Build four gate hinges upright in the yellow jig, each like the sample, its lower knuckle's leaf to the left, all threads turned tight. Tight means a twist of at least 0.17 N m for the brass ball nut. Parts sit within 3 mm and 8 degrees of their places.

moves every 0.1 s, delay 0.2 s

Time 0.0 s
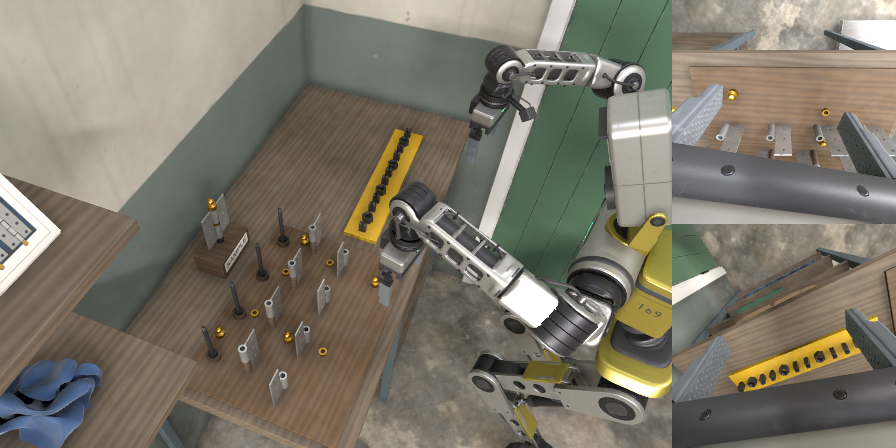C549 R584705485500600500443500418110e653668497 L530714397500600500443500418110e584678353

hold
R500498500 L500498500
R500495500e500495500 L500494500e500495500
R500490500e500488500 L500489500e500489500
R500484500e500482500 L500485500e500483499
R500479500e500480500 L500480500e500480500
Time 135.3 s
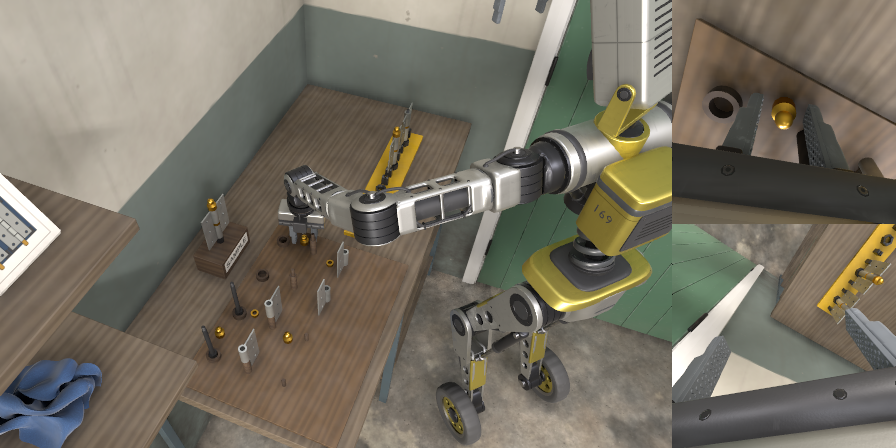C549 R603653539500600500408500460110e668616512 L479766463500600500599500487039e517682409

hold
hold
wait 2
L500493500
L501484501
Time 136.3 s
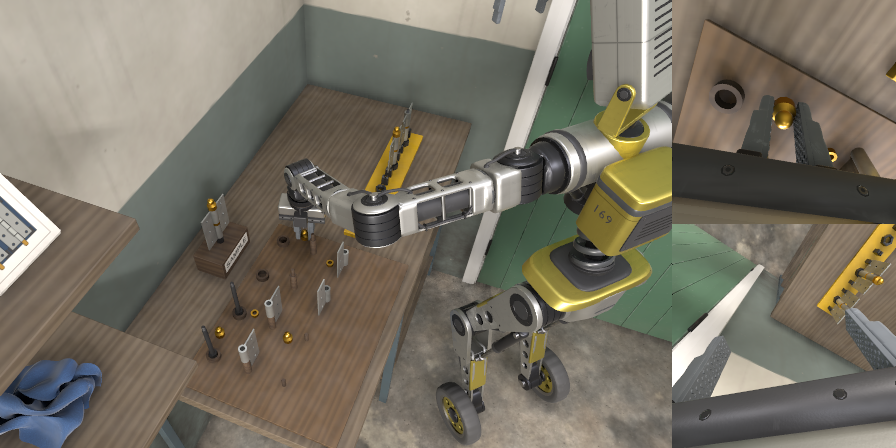C549 R603653539500600500408500460110e668616512 L480759464500600500599500489020e518681407

L532478544499466500500
L533482545500465500500
Re500500500 L534483545501465499500e492501530
L534484545500464499500
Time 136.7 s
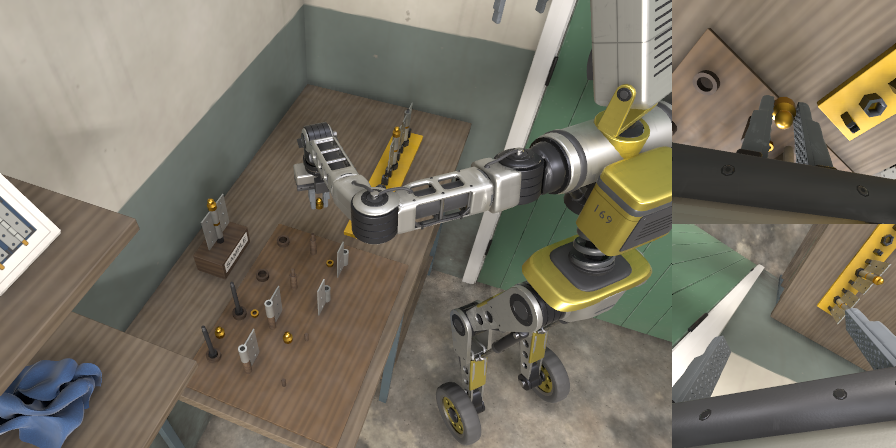C549 R603653539500600500408500460110e668616512 L490745479499600500596501528020e516681412

L533483545500464500500
L534485544500464500500
L533483544501464500500
L533483544500464500500
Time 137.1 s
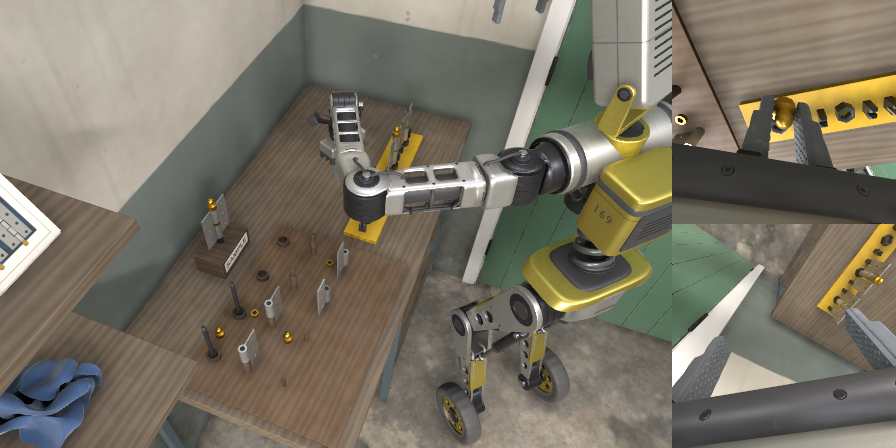C549 R603653539500600500408500460110e668616512 L505738498500600500569500572020e513682426

L534484545500464500500
L534484545500464500500e506493548
L533484545501464499500
L533483544501464500500
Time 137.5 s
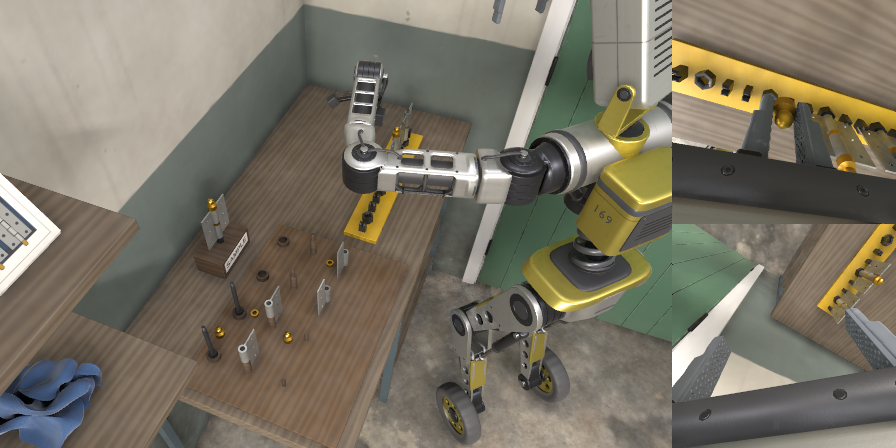C549 R603653538500600500408500460110e668616512 L520730517500600500522500597020e513681446

L534483544500464500500
L534484545500465500500
L533486545501465500500
L532491543501465500500
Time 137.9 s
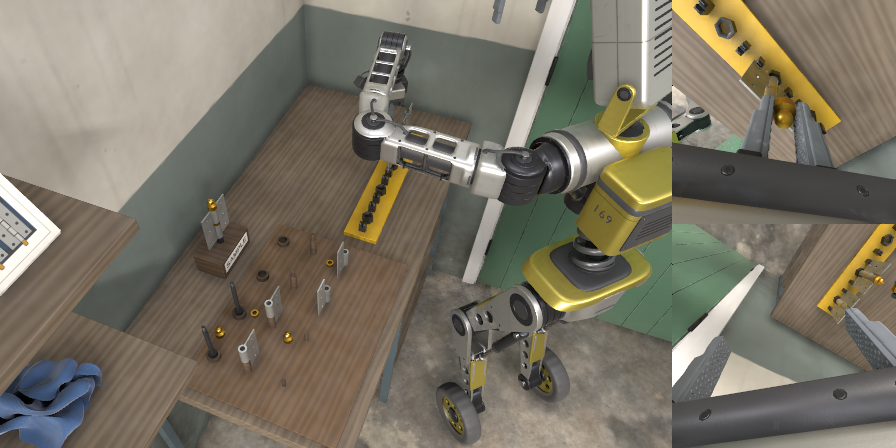C549 R603653538500600500408500460110e668616512 L534723536500600500469500595020e519678467

L527508536501471500500
L520525527500479500500
L510529514500488500500
L503522505501495500500
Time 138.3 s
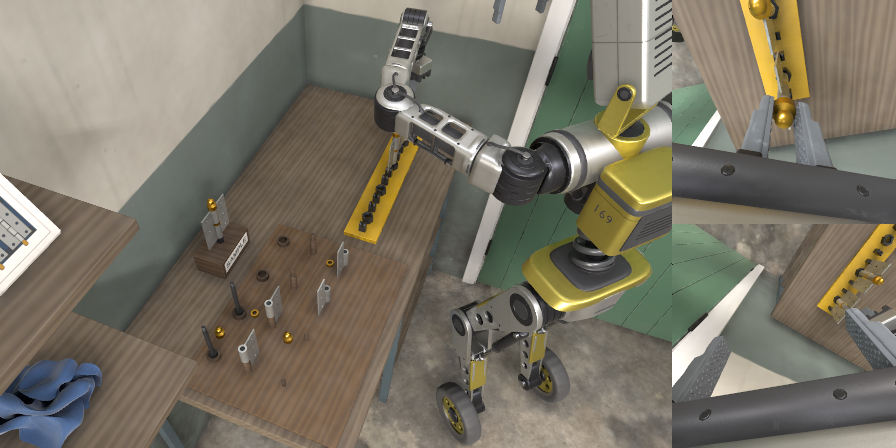C549 R604653539500600500408500460110e668616512 L548721554500600500428500570020e532676485

L500511501
hold
hold
L500505499
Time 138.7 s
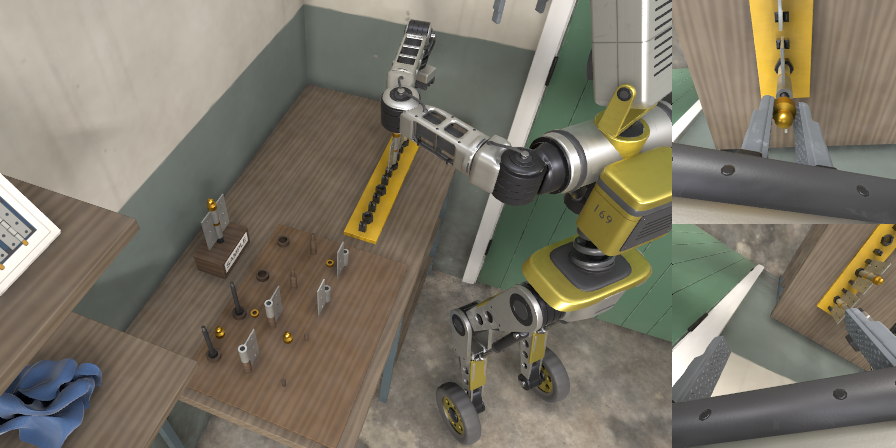C549 R603653538500600500408500460110e668616512 L551730558500600500421500561020e534680488

L499510499
L499511499
L500509500
hold
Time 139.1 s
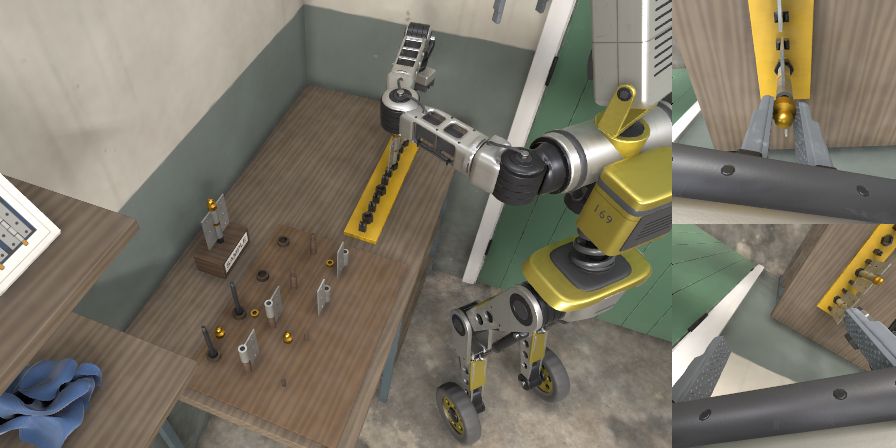C549 R603653538500600500408500460110e668616512 L551732558500600501421500561020e534681488

L500502500
hold
hold
L500502500500524500500
L500502500500548500500
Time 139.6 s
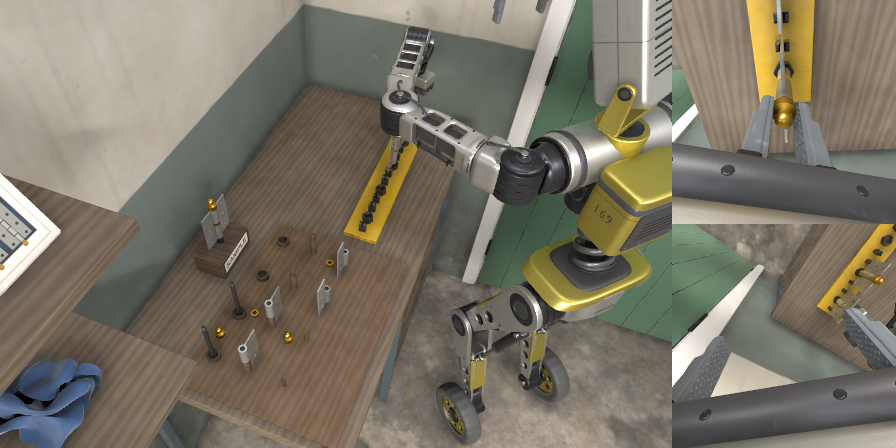C549 R604653538500600500408500460110e668616512 L551734558500600501421500561020e534682488

L500502500500558500500
L500502500500559500500
L500502500500559500500
L500502500500559500500
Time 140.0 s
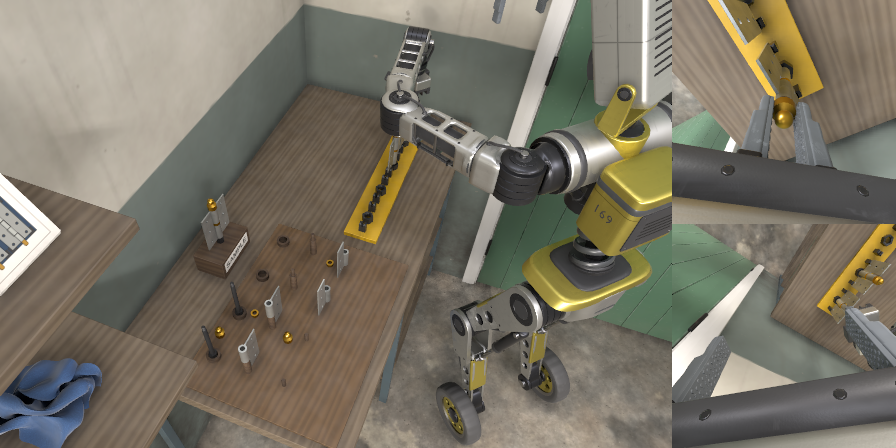C549 R604653538500600500408500460110e668616512 L551734558500600501476499597020e534682488

L500502500500559500500
L500502500500559500500
L500502500500559500500
L500502499500559501500
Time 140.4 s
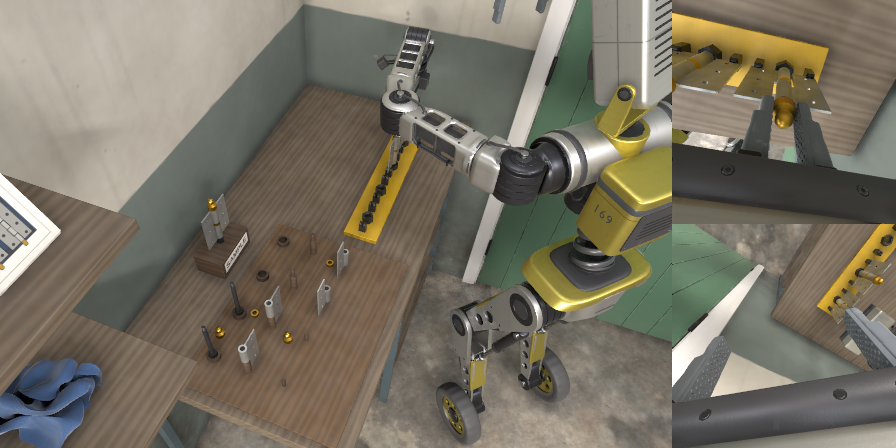C549 R604653538500600500408500460110e668616512 L551734558500600501549499587020e534682488

L500502499500560501500
L500502500499560500500
L499502500499559500500
L500502499500559500500
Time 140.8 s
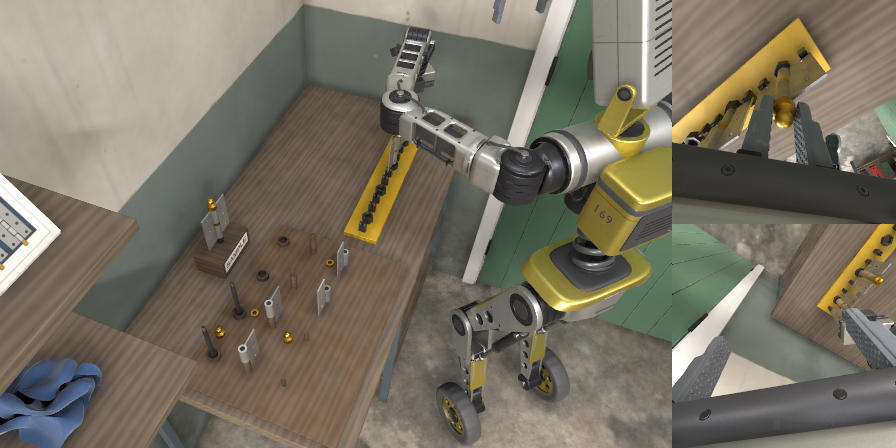C549 R604653538500600500408500460110e668616512 L551734558500600501598500518020e534682487

L500502499500559500500
L499502500500559501500
L499502500499559501500
L500502500499559500500
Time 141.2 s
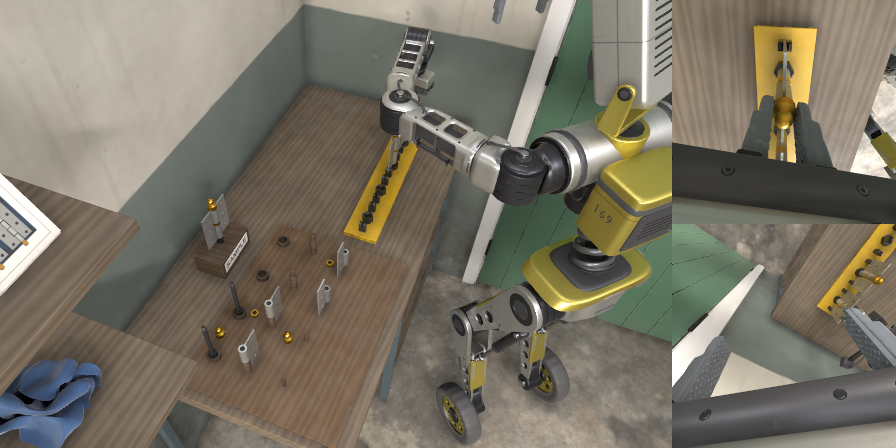C549 R604653538500600500408500460110e668616512 L551734558500600501577500437020e534681487

L500502499500559500500
L500502499500560500500
L499502500500560500500
L499502500500559501500
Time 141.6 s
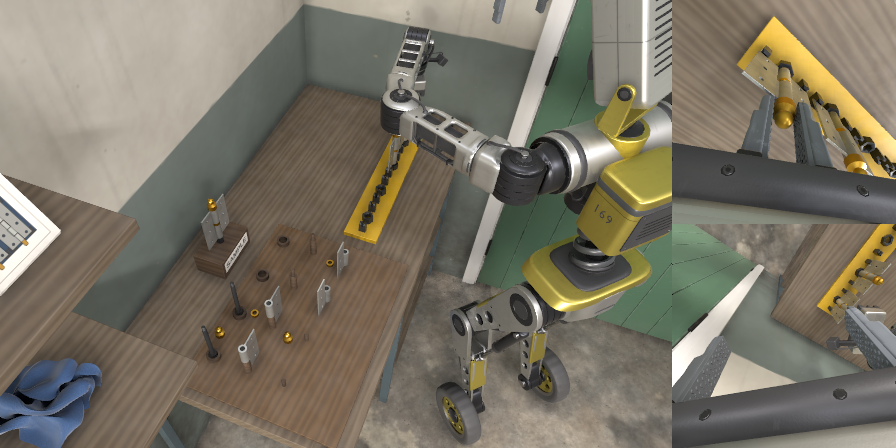C549 R604653538500600500408500460110e668616512 L551734558500600501502501400020e534681488

L500502500500559501500
L500502500500559500500
L500502500499559500500
L500502500500555500500
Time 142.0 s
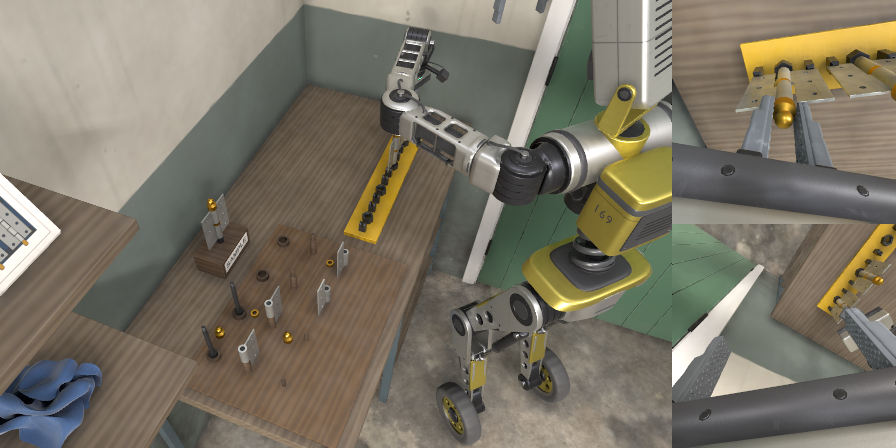C549 R604653538500600500408500460110e668616512 L551734558500600501424500435020e534681487

L500502500500535500500
L500502499500514500500
hold
hold
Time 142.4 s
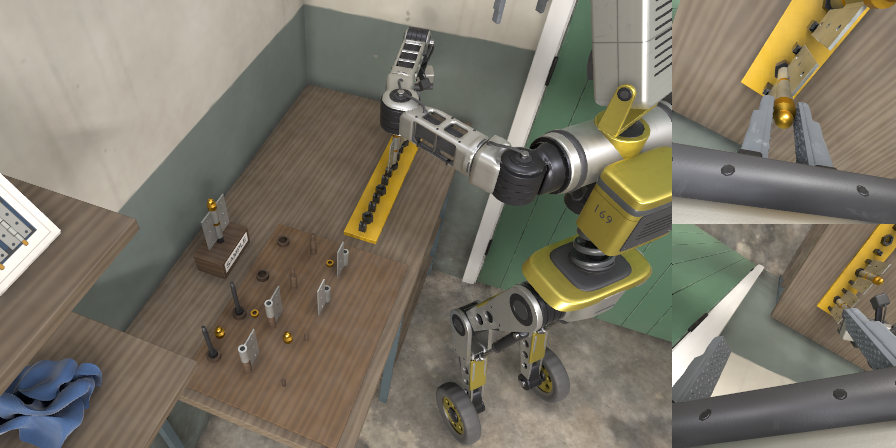C549 R604653538500600500408500460110e668616512 L551734558500600501400500501020e534681488

L500500500500500500500
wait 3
L500500500500500500511
hold
hold
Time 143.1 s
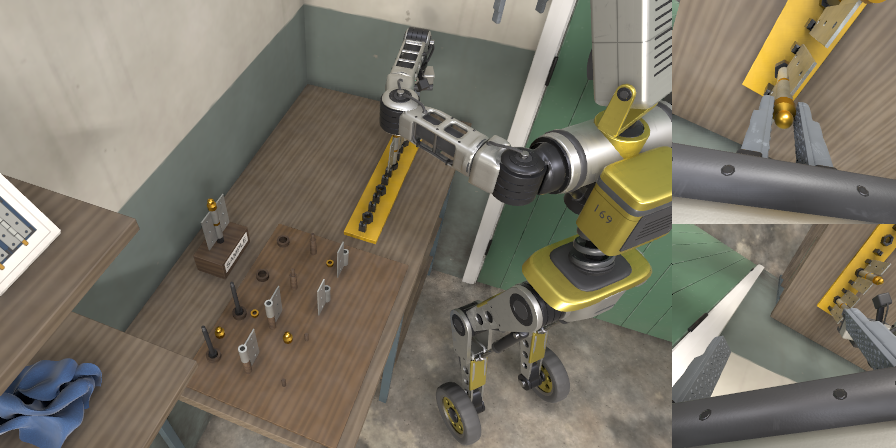C549 R603653539500600500408500460110e668616512 L551734558500600501400500504020e534681487

hold
L500500500500498500500
L500501500499480500500
L500502500499457500500
L500502500500444500500
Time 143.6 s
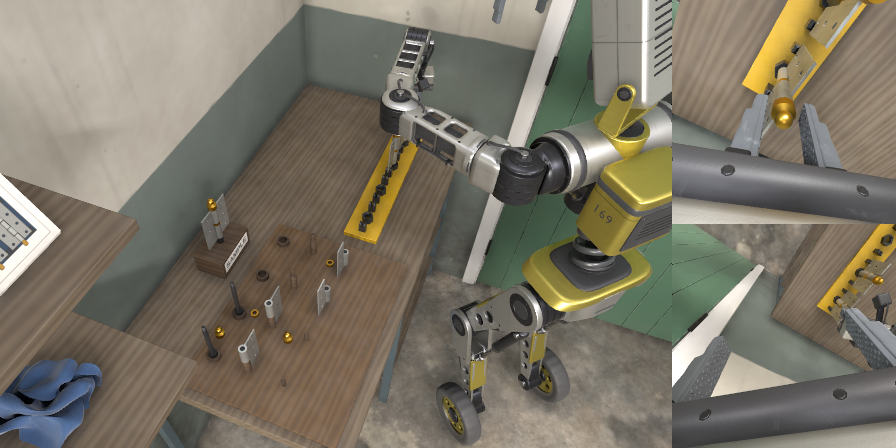C549 R603653539500600500408500460110e668616512 L551734558500600501400500503031e534681487

L500500500500441500500
L499500500500441500500
L500500500500441500500
L500500500500440500500
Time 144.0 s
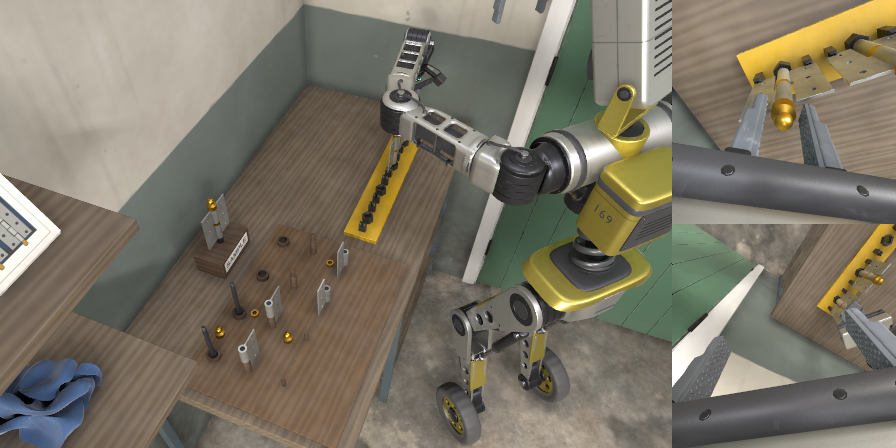C549 R603653538500600500408500460110e668616512 L551735558500600500424500434031e534682488

L500500500500440500500
L500500500500441500500
L500500500500441500500
L500499500500441500500
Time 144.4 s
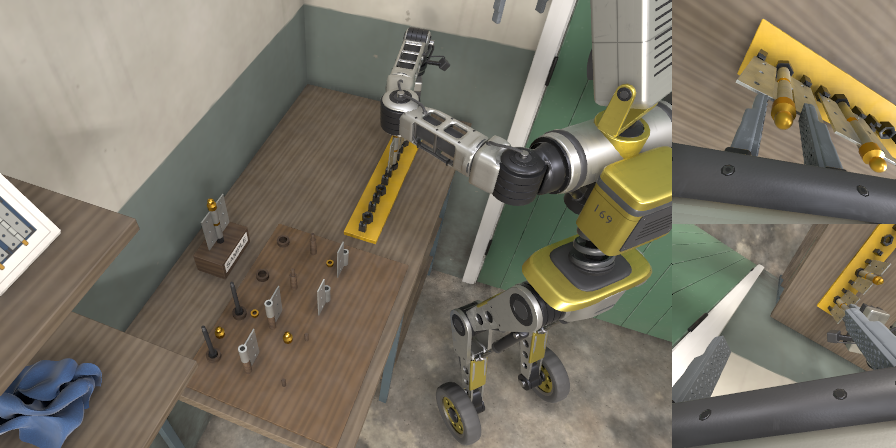C549 R603653538500600500408500460110e668616512 L551735558500600500503500400031e534682488

L500499500501441500500
L500500500501441500500
L500501500500440500500
L500500500500440500500
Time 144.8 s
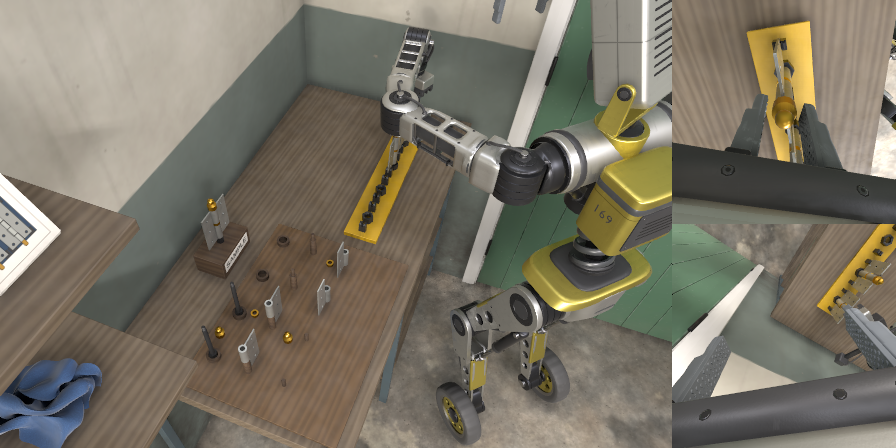C549 R603653539500600500408500460110e668616512 L551735558500600500579500439031e534682488

L500500500500441500500
L500500500500441500500
L500500500500441500500
L500500500500441500500
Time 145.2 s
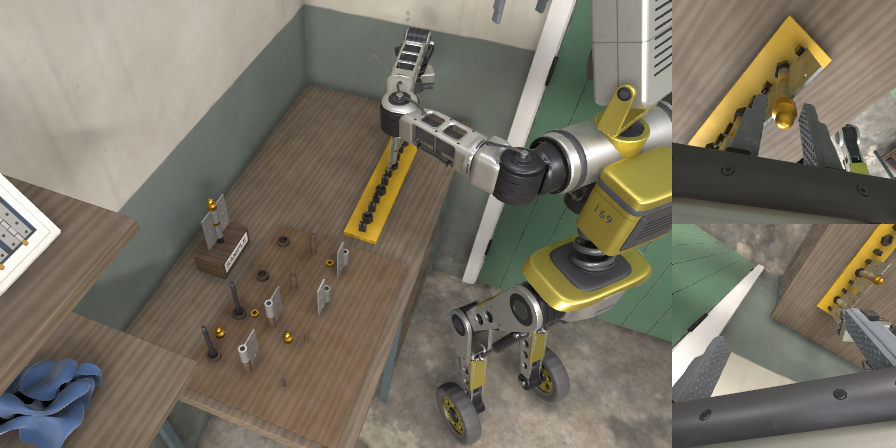C549 R603653539500600500408500460110e668616512 L551735558500600500597500523031e534683488

L500500500500441500500
L500500500500440500500
L500500500500440500500
L500500500500441500500
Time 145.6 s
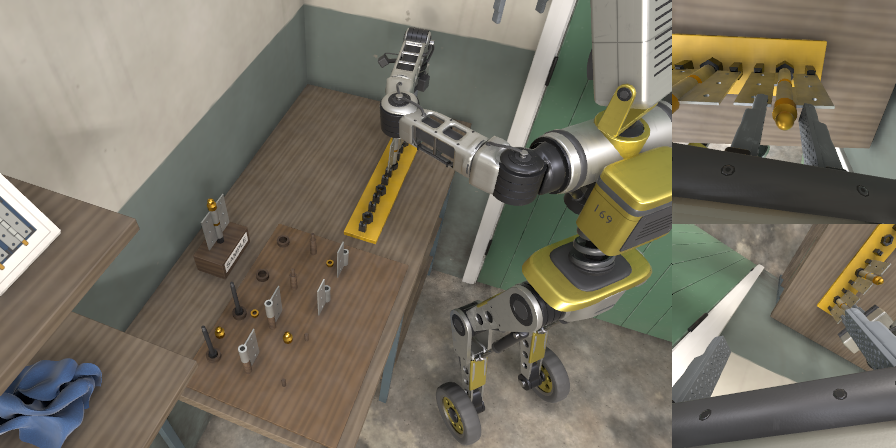C549 R603653539500600500408500460110e668616512 L551735558500600500544500590031e534684488

L500500500500441500500e500498500
L500500500500441500500
L500499500500442500500
L500500500500460499500
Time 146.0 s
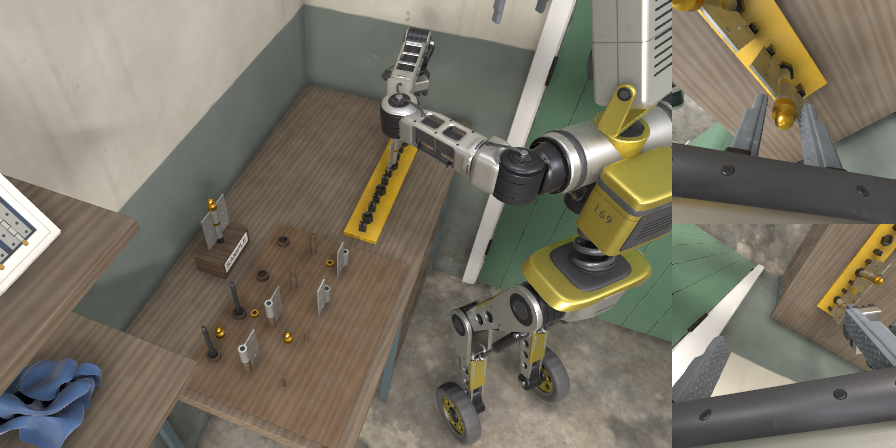C549 R603653539500600500408500460110e668616512 L551735558500600500458500591031e535684488

L500500500500484500500
L500500500500497500500
hold
L500500500500500500469
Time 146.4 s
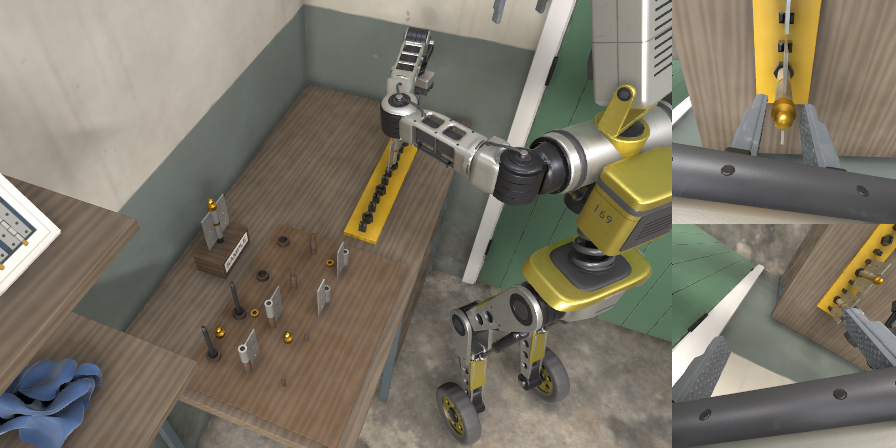C549 R603653539500600500408500460110e668616512 L551735558500600500415500553031e535684488

hold
hold
hold
L500500500500502500500
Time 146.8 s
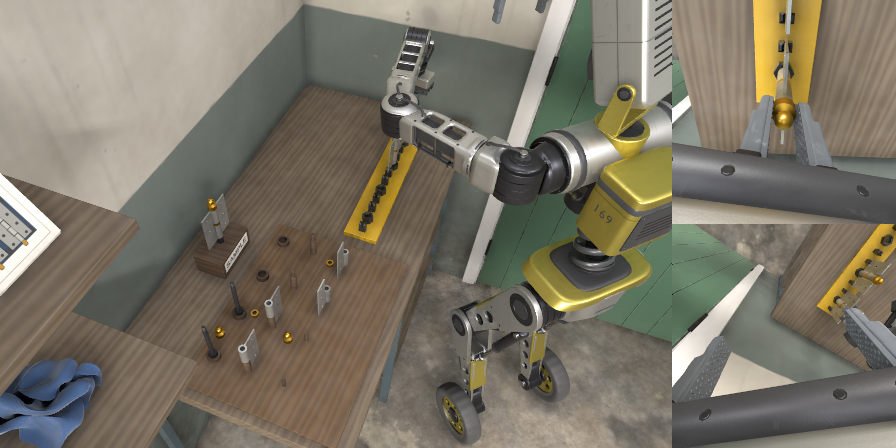C549 R603653539500600500408500460110e668616512 L551735558500600500415500553021e535684488

L500500500500520500500
L500500500500543500500
L500500500500556500500
L500500500500559500500
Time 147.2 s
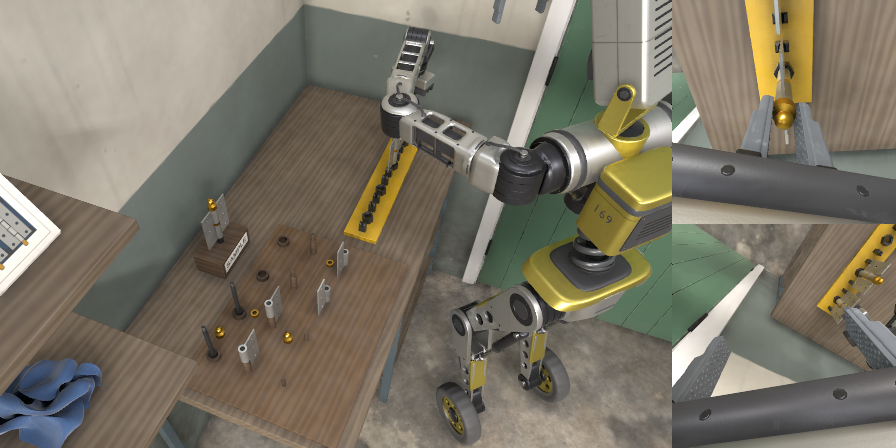C549 R603653539500600500408500460110e668616512 L551735558500600500428500570021e535684488

L500500500500560500500
L500500500500560500500
L500500499500559500500
L500500499500559500500
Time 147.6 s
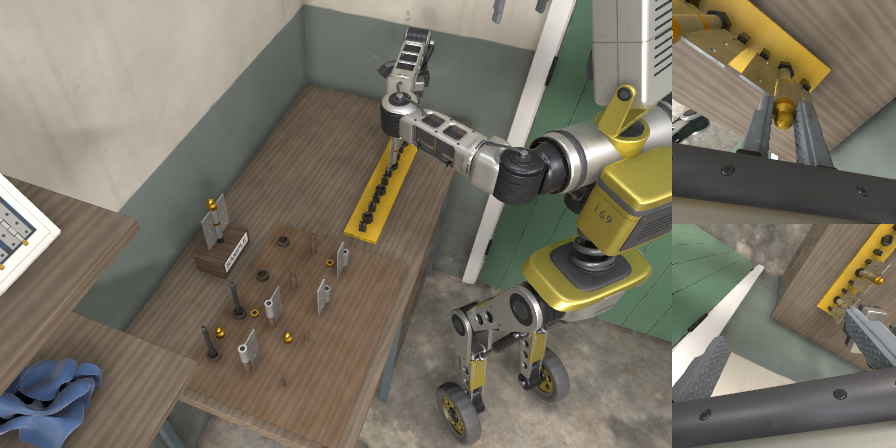C549 R603653539500600500408500460110e668616512 L551735558500600500508500600021e534683488

L500500500500560500500
L500500500499560500500
L500500500499559500500
L500500499500559500500
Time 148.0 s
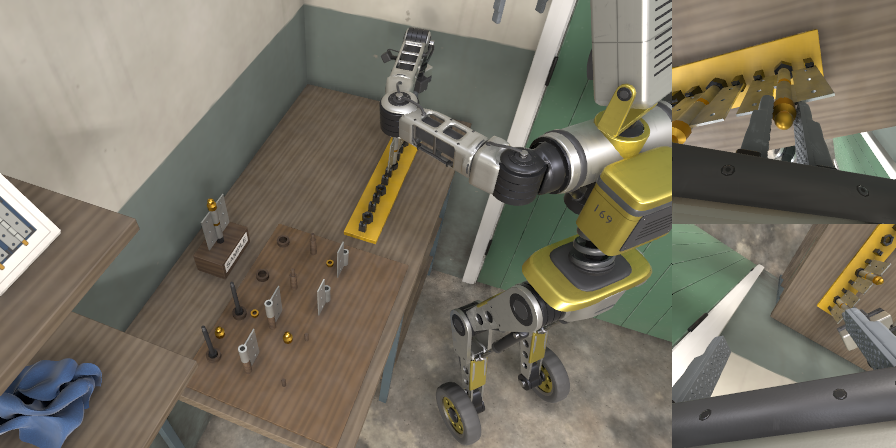C549 R603653539500600500408500460110e668616512 L551735558500600501582500557021e534683487

L500500499500559500500
L500500499500559500500
L500500500499560501500
L500500500499560501500
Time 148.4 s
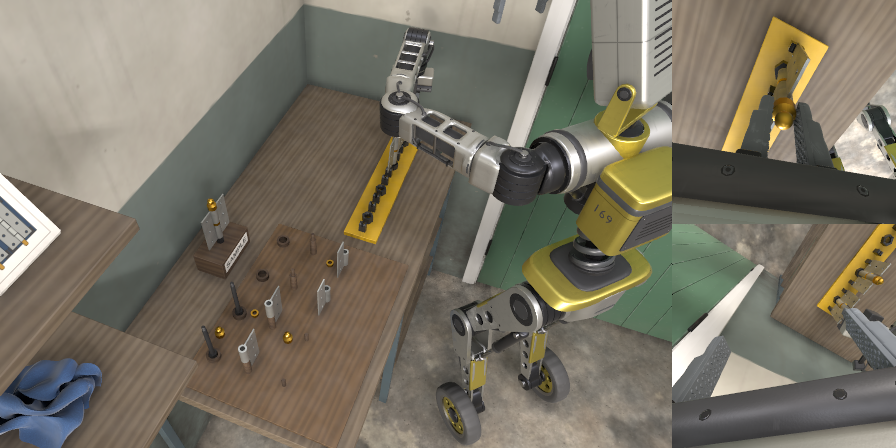C549 R603653539500600500408500460110e668616512 L551735558500600501596500473021e534683487

L500500499500559500500
L499500499500559500500
L499500500500560500500
L500500500499560501500
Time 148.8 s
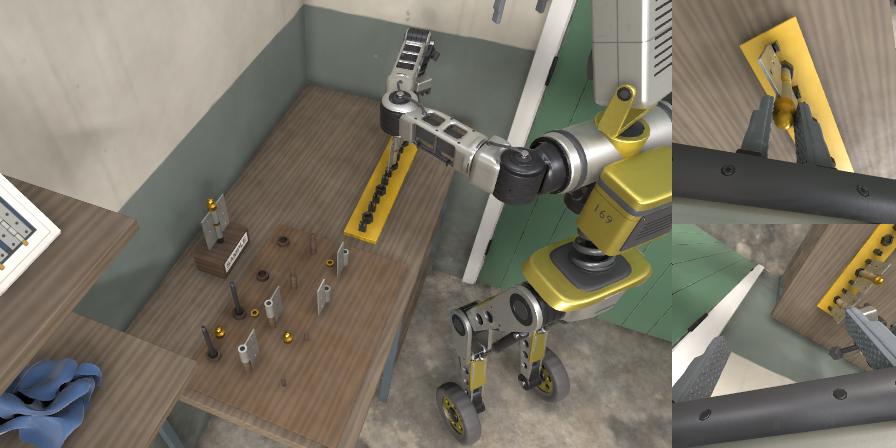C549 R603653539500600500408500460110e668616512 L551735558500600501540501408021e534682487

L500500500499559501500
L500500500500559500500
L499500499500559500500
L500500499500560501500
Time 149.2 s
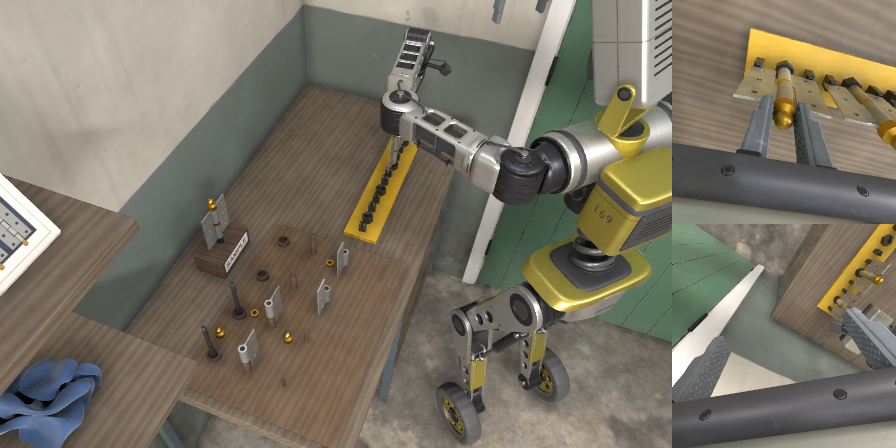C549 R604653539500600500408500460110e668616512 L551735558500600500454500411021e534682488

L500500500500560501500
L500500500499558501500
L500500500499539500500
L499500500500516500500
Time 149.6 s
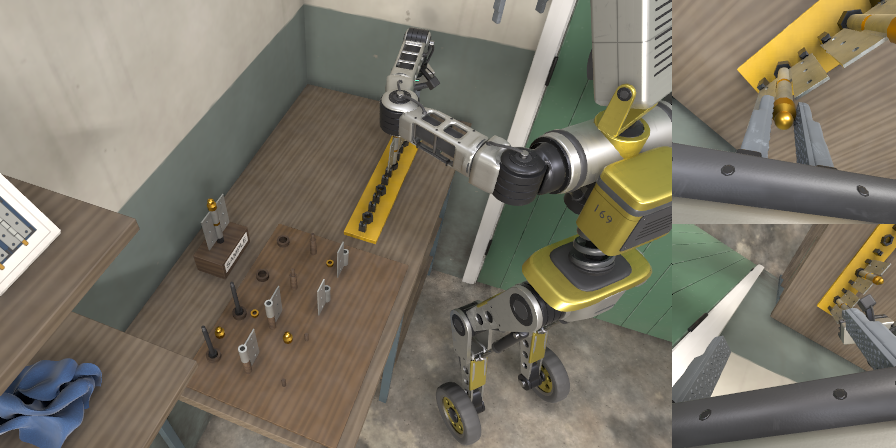C549 R604653539500600500408500460110e668616512 L551735558500600501402500480021e534682487

hold
hold
L500500500500500501510
hold
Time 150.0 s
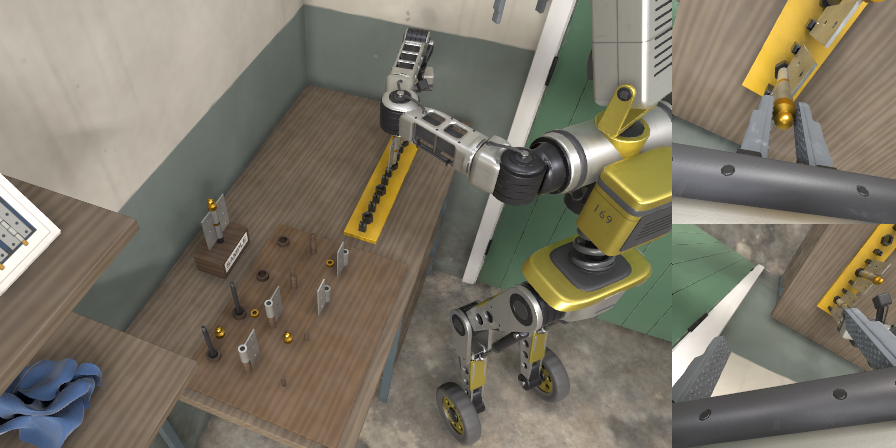C549 R603653538500600500408500460110e668616512 L551735558501600501400501504021e534682487

L500500500500498500500
L500500500500480500500
L500500500500457500500
L501500500500444500500
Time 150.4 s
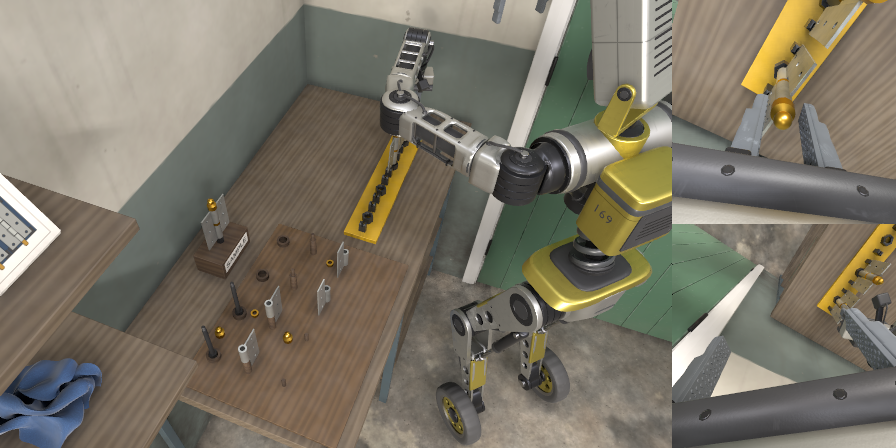C549 R603653539500600500408500460110e668616512 L551735558500600501400500500031e534682487

L501500500500441499500
L500500500500440499500
L499500500500440500500
L500500500500441500500
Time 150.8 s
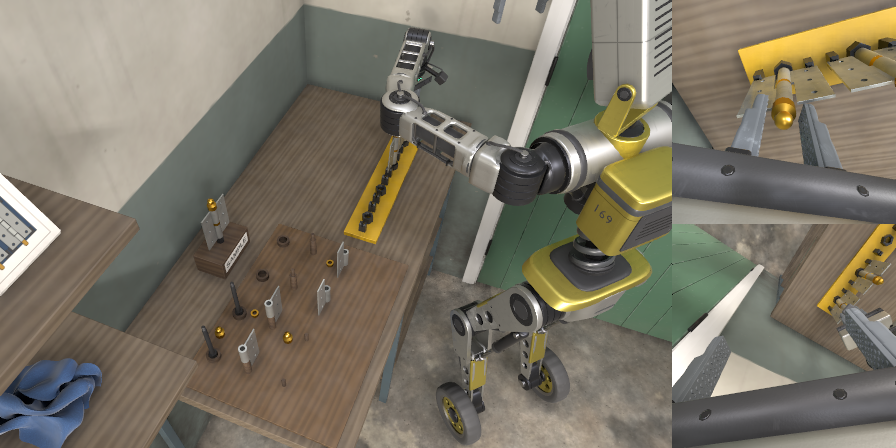C549 R603653539500600500408500460110e668616512 L551735558500600500441500419031e534682488

L501500500500441500500
L500500500500440500500
L500500500500440500500
L500500500500441500500
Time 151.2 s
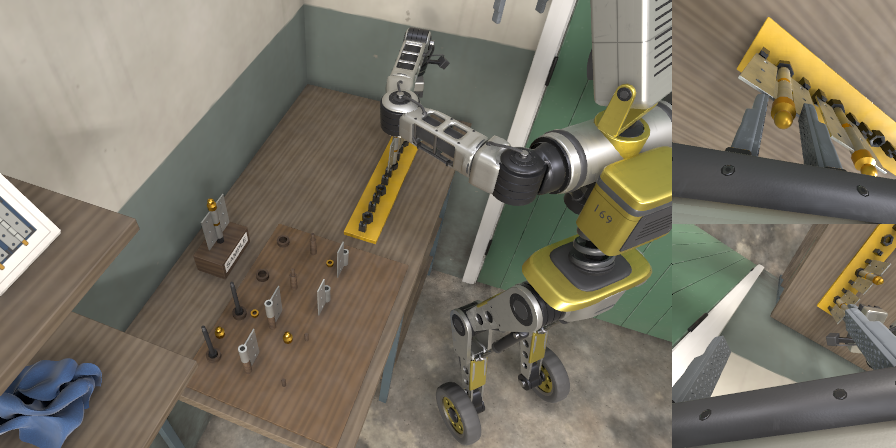C549 R603653539500600500408500460110e668616512 L551735558500600500514500401031e534683488

L500500500500441500500e500498500
L500500500500441500500
L500500500501441500500
L500500500501440500500
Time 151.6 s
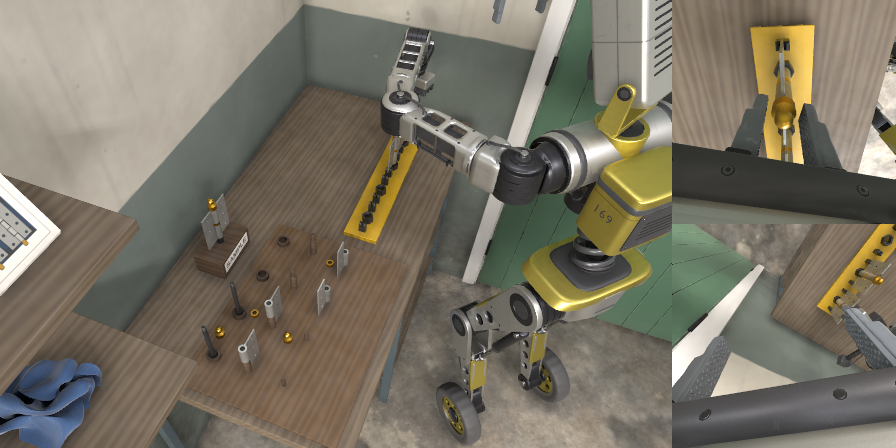C549 R603653538500600500408500460110e668616512 L551735558500600500586500448031e535683488

L499500500500440500500
L500500500500441500500
L500500500500441500500
L500500500500441499500
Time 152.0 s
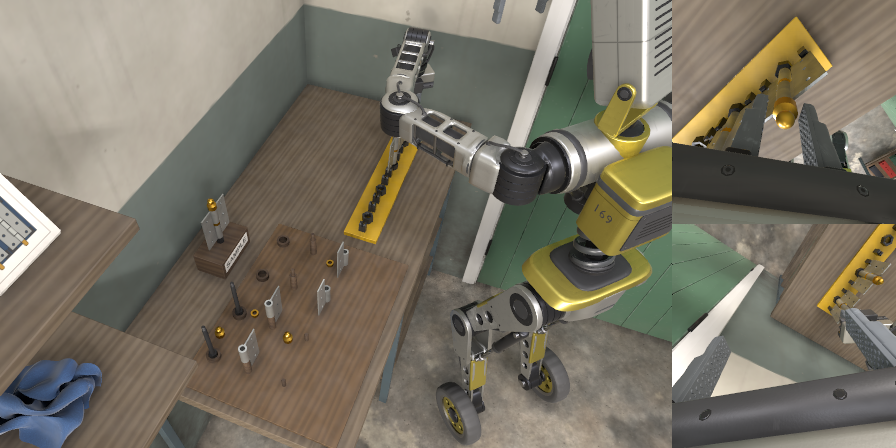C549 R603653538500600500408500460110e668616512 L551735558500600500594500534031e534683488

L500500500500440499500
L500500500500440500500
L500500500500441500500
L500500500500441500500
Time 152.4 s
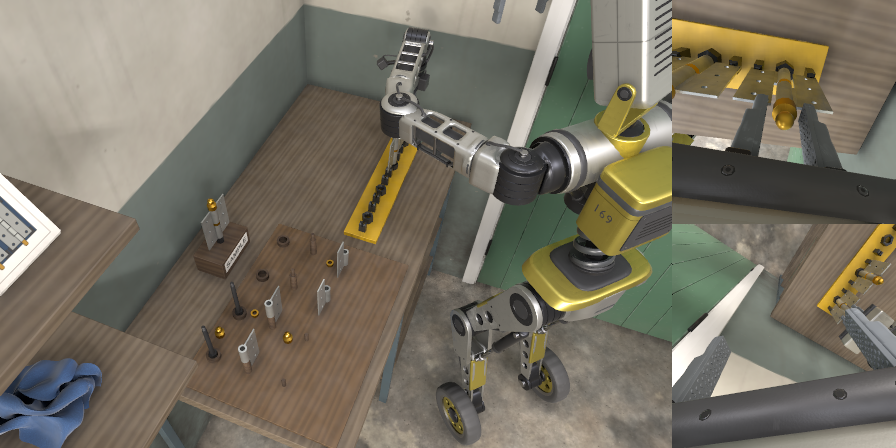C549 R603653539500600500408500460110e668616512 L551735558500600500533500594031e534684488

L500500499500440500500
L500500500500440500500
L500500500500442500500
L501500500500461500500
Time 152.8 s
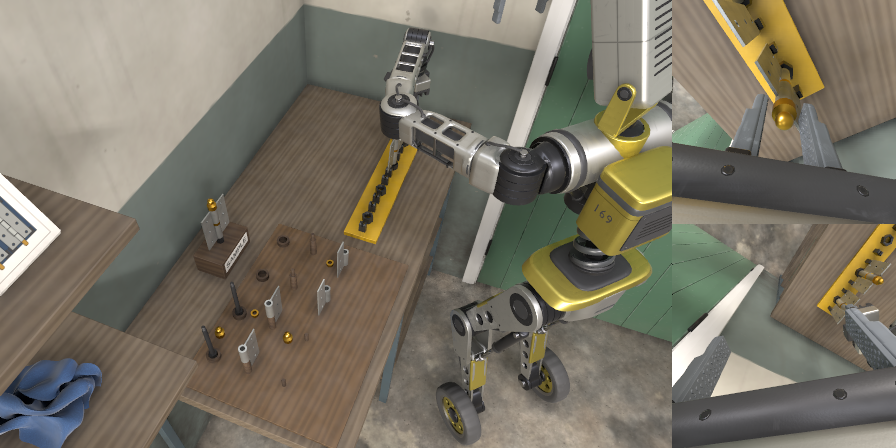C549 R603653539500600500408500460110e668616512 L551735558500600501448499585031e534684487

L500501500500484499500
L500500500
hold
hold
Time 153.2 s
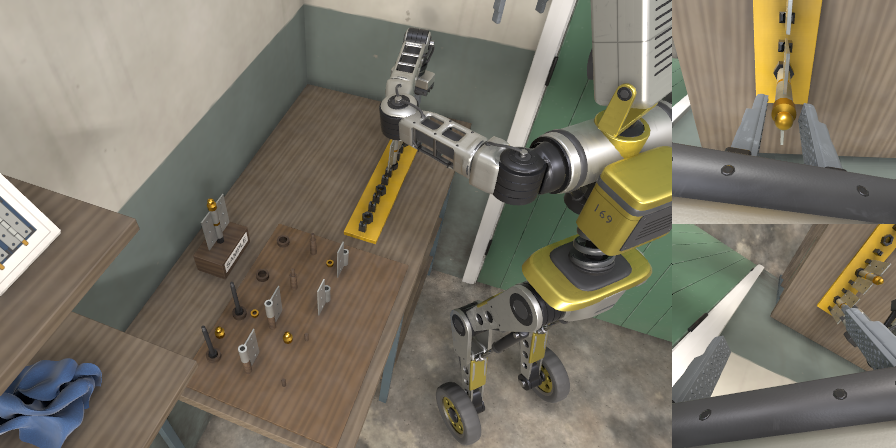C549 R603653539500600500408500460110e668616512 L551735558500600501415500552031e534685488

L500500500
L500500500500500500469
hold
hold
hold
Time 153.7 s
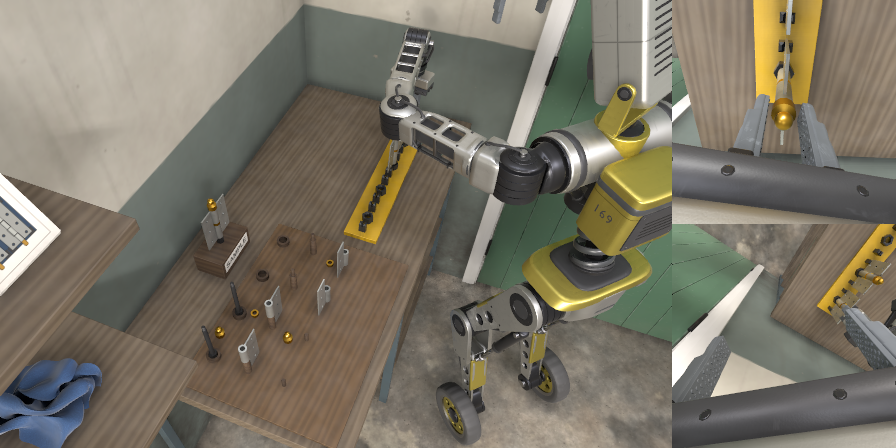C549 R603653539500600500408500460110e668616512 L551735558500600501415500553021e534685487

L500500500500510500500
L500500500500532501500
L500500500500551501500
L500500500500558500500
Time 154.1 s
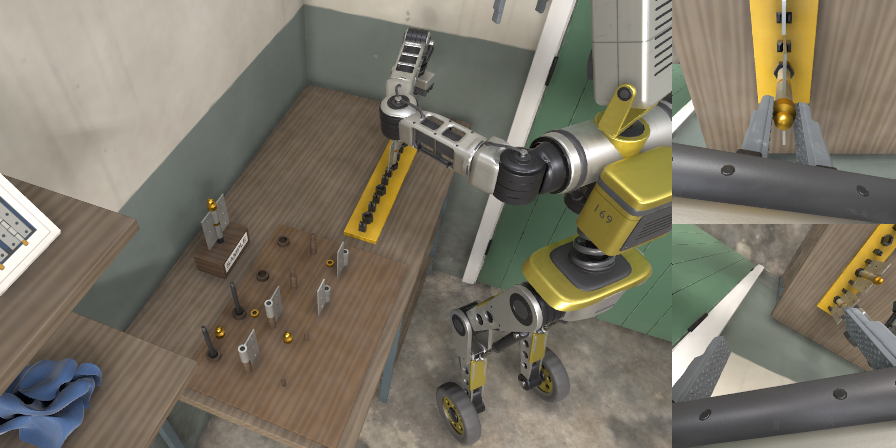C549 R603653539500600500408500460110e668616512 L551735558500600501422500562020e534685487

L500500500500559500500
L500500500500560500500
L500500500500560501500
L500500500500559501500
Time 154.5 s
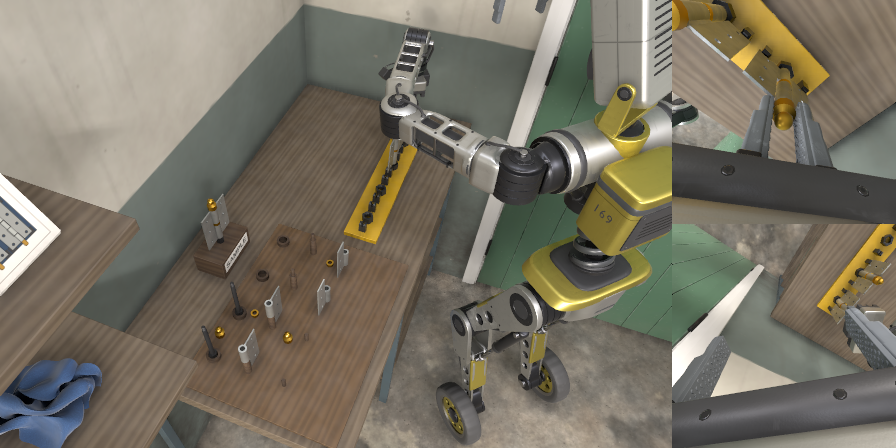C549 R603653539500600500408500460110e668616512 L551735558500600501496499600020e534684488

L500500500500559500500
L500500499500560500500
L500500499500560500500
L500500499500559500500
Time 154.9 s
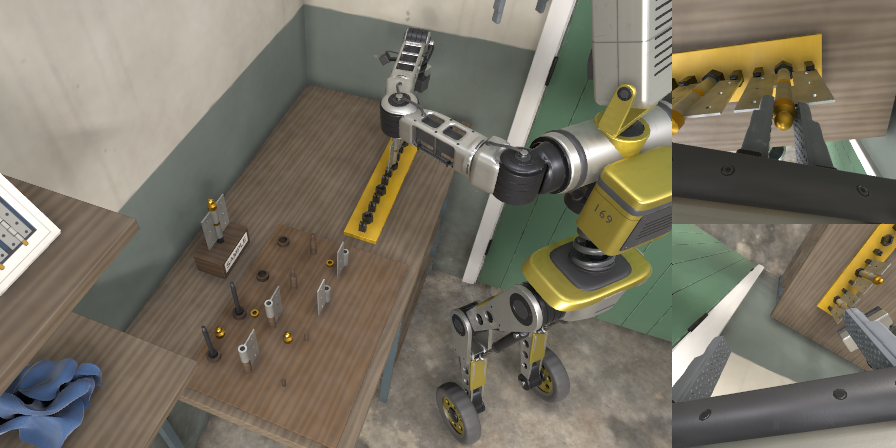C549 R603653539500600500408500460110e668616512 L551735558500600500575500566020e534684488

L500501500499559500500
L500501500499560501500
L500501499500560501500
L499501499500559500500
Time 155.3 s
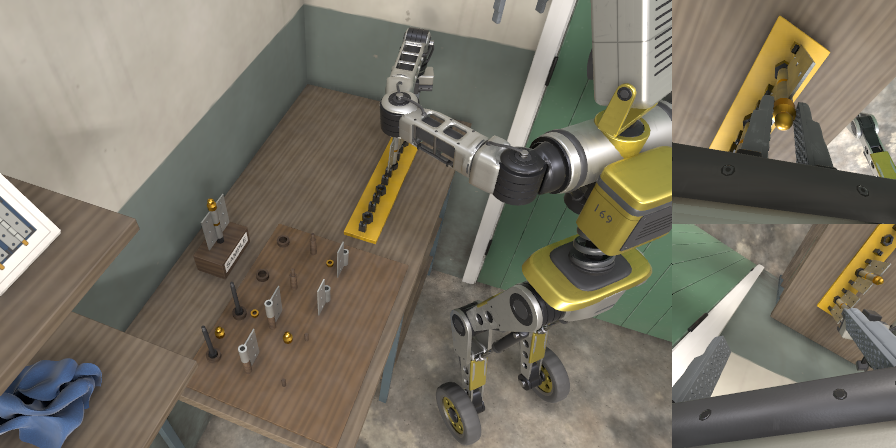C549 R603653538500600500408500460110e668616512 L551735558500600500599500484020e534683488

L499501500499559500500
L499501500499559500500
L500501499500560500500
L500501499500560500500
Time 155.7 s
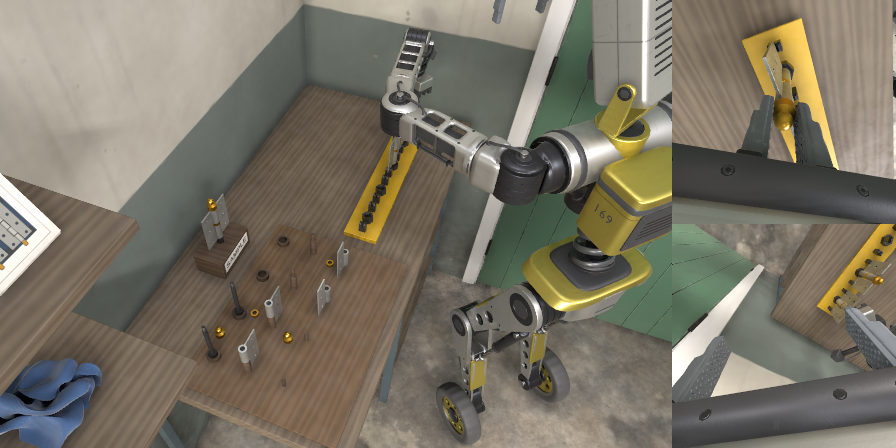C549 R604653538500600500408500460110e668616512 L551735558500600500550500413020e534683488

L500501500500559501500
L500501500499559501500
L499501500499560500500
L499501500499560500500
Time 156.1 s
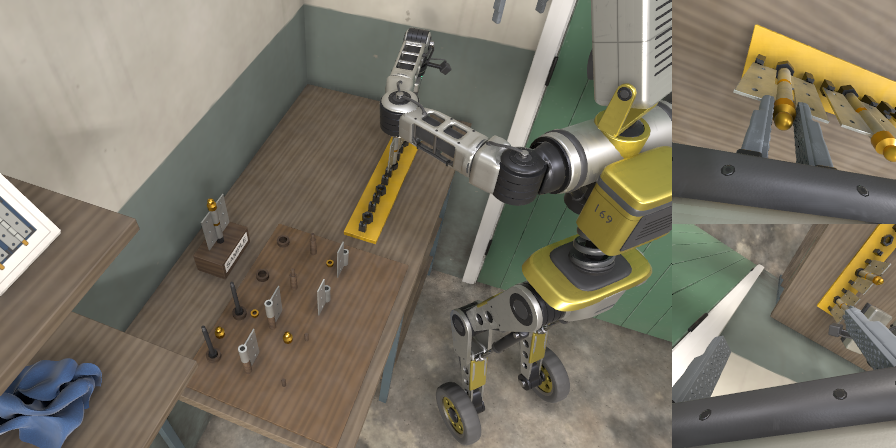C549 R604653538500600500408500460110e668616512 L551735558500600501464501407020e534682487

L500501500500559500500
L500501500500559501500
L500501500500550501500
L500500500500528500500
